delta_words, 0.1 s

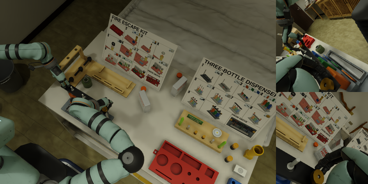R -161 1008 424, 0 100 0, 77 0 64, 23, tips 7 21 104, 21 55 106, 5 57 105. L -376 1009 559, 0 100 1, -76 -1 65, 23, tips 15 -19 105, 22 -54 105, 5 -56 105. Base. Camera 1192, 0 89 45, 100 0 0

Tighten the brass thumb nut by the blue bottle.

R right 0 ccw 11 open 11t503495501i500507499m500505500 L down 1 ccw 11 open 11t499505500i499492500m500493500 B500500500
